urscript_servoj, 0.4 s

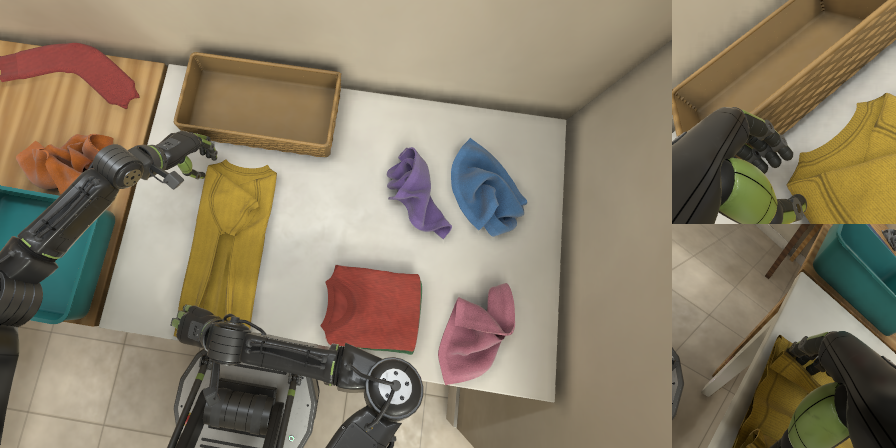R joints 73 34 -95 121 71 -48 -1, 314 14 16, 0 0 -100, 0 100 0, 96, tips 16 -16 122, 21 110 122, 4 110 124, -13 104 121, -28 104 102. L joints 77 18 -77 48 76 -49 18, 695 96 53, -6 -20 -98, -97 25 1, 36, tips 15 -21 124, 21 -72 125, 4 -73 125, -13 -73 122, -27 -75 109. Torso joints 348. Base. Camera 443 -265 897, 19 3 -98, 16 -99 0
servoj([1.2771, 0.5936, -1.6622, 2.1186, 1.2373, -0.8409, -0.0213]) # right
rq_move(0) # right
set_thumb([0.016, -0.016, 0.122]) # right
set_index([0.021, 0.110, 0.122]) # right
set_middle([0.004, 0.110, 0.124]) # right
set_ring([-0.013, 0.104, 0.121]) # right
set_little([-0.028, 0.104, 0.102]) # right
servoj([1.3354, 0.3154, -1.3415, 0.8385, 1.3197, -0.8636, 0.3113]) # left
rq_move(160) # left
set_thumb([0.015, -0.021, 0.124]) # left
set_index([0.021, -0.072, 0.125]) # left
set_middle([0.004, -0.073, 0.125]) # left
set_ring([-0.013, -0.073, 0.122]) # left
set_little([-0.027, -0.075, 0.109]) # left
set_torso([0.348])
set_base([0.000, 0.000, 0.0000])

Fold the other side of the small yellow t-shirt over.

servoj([1.2738, 0.5825, -1.6643, 2.1102, 1.2317, -0.8437, -0.0167]) # right
set_thumb([0.015, -0.012, 0.123]) # right
set_index([0.021, 0.106, 0.124]) # right
set_middle([0.005, 0.112, 0.125]) # right
set_ring([-0.013, 0.107, 0.121]) # right
set_little([-0.028, 0.105, 0.102]) # right
set_middle([0.004, -0.072, 0.126]) # left
set_little([-0.028, -0.075, 0.109]) # left
